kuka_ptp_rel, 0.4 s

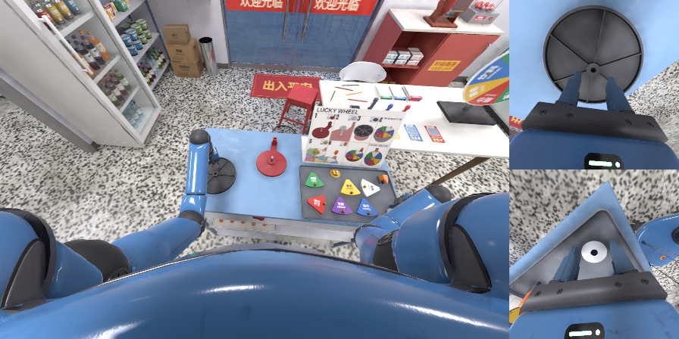R joints 64 22 74 0 -96 -120, 299 -655 17, 0 0 -100, -84 55 0, 56. L joints -3 18 92 0 -110 25, 536 194 77, 0 0 -100, -39 92 0, 46. Torso joints 750. Base. Camera 97 -2 809, 50 -2 -87, -3 -100 0

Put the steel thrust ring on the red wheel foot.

R: PTP_REL {A1 -0.03, A2 0.07, A3 -0.02, A4 -0.02, A5 -0.09, A6 0.03}
R: GRIP(17.3)
